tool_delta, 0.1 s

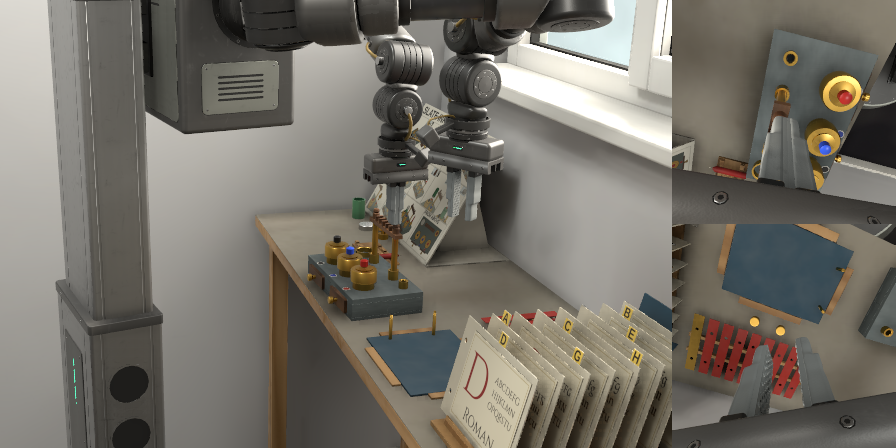R 213 447 1497, 1 100 0, -77 0 64, 22. L 123 535 1737, 2 100 0, -94 2 -34, 0. Base. Camera 701, 1 30 95, 100 -3 0

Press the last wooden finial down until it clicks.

R496498501500500500500 L498500521498500500500 B500500500
